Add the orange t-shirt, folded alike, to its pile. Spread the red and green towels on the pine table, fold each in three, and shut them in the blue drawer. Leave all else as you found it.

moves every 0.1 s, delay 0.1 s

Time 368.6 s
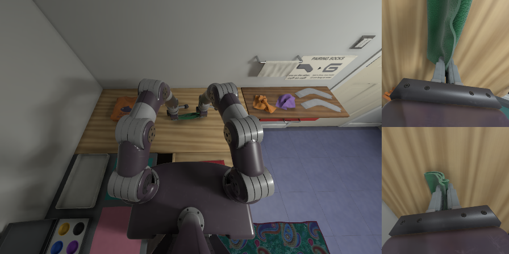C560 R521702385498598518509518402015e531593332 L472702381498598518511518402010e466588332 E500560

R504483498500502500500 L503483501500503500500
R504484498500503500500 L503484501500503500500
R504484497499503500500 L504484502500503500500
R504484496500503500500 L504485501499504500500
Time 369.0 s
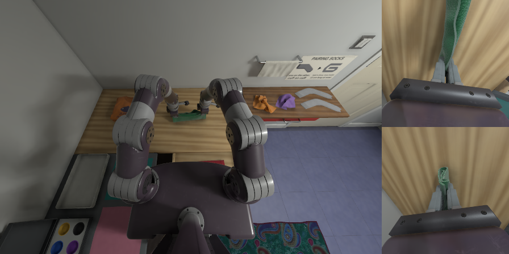C560 R522694385499598518506518402015e533586330 L474694382499598518508518402010e466582330 E500560

R505485495500503499500 L504485501500504500500
R506486495500503499500 L504485500500504500500
R506486494500503500500 L505486501500504500500
R506487494 L505488500500503500500
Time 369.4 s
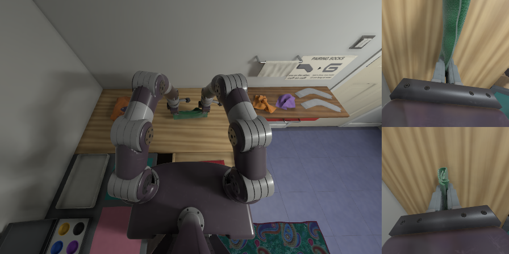C560 R524687383500598518502518402015e534580327 L476687382500598518502518402010e467578328 E500560

R504493495499501500500 L503492500
hold
hold
hold
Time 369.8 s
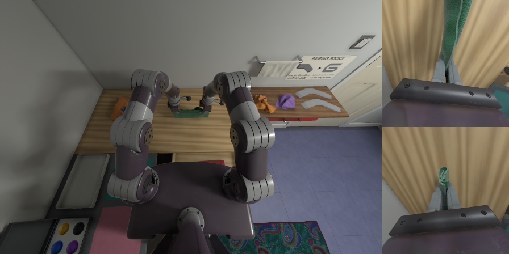C560 R525685382500599517500517401015e535577326 L477684383500598517500517402010e467576327 E500560

R500500499
R500500499 L500501498500501501500
hold
hold
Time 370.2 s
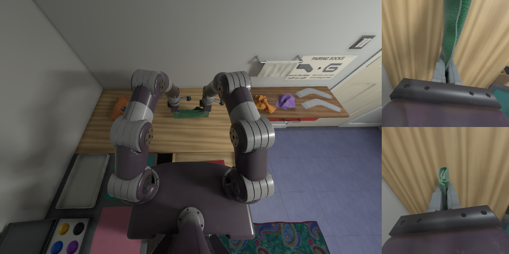C560 R525684382500599517500517401015e535577326 L477684383500598517500517402010e467576327 E500560

hold
hold
L500500499
hold
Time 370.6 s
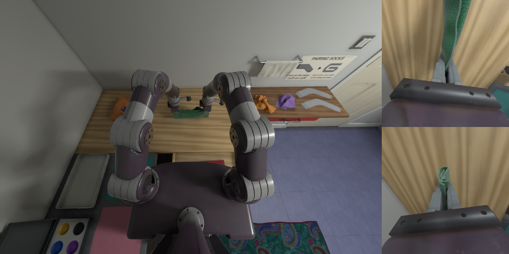C560 R525684382500599517500517401015e535577326 L477684383500599517500517401010e467576327 E500560

R500500499501501500500
B497499500
B489495500
R501500498 B478491500
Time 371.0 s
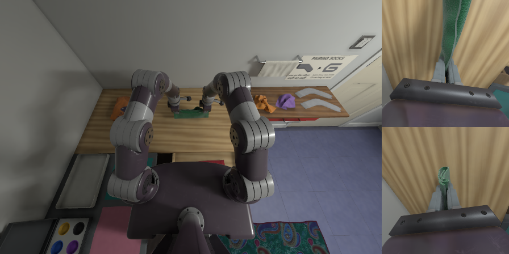C560 R526685382500598517499517402015e535576325 L477684382500599517500517401010e467576327 E500560

B469487500
B460483500
R501500498500500500500 B453480501
B448478501
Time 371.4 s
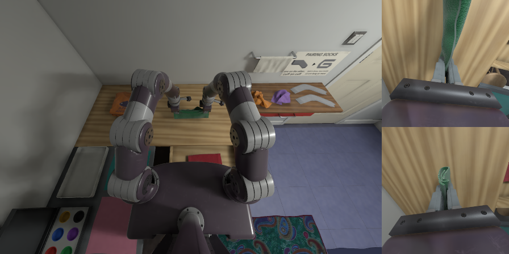C560 R526685382500598517500517402015e534576328 L477684382500599517500517401010e466575329 E500560

B443476500
B441475500
B440474501
B441474501
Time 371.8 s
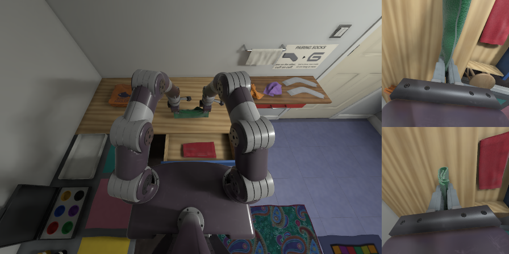C560 R525684382500598517500517402015e533577329 L477684383500598517500517402010e466576331 E500560

B443476500
B448478500
B454481501
B461484501
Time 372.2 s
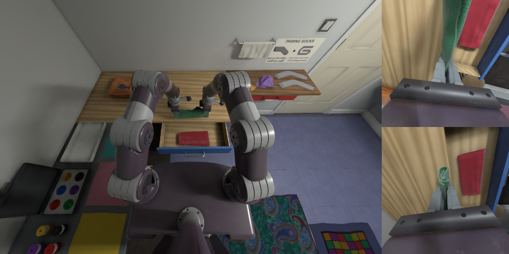C560 R525684383500598517500517402015e533577330 L477684383500598517500517402010e466576331 E500560

B470487500
B479491500
B489495500
hold
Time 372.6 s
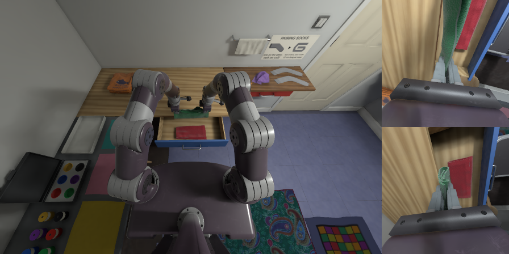C560 R525684383500598518500518402015e534577328 L476684383500598517500517402010e466576329 E500560

hold
hold
hold
hold
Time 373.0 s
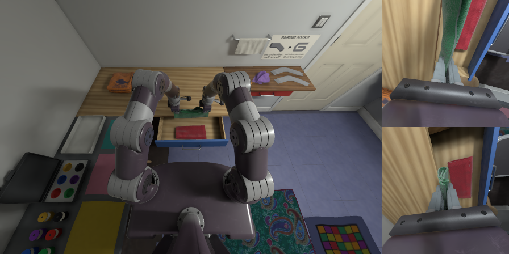C560 R526685382500599517500517401015e535577325 L477684382500599517500517401010e467576327 E500560

hold
hold
hold
hold
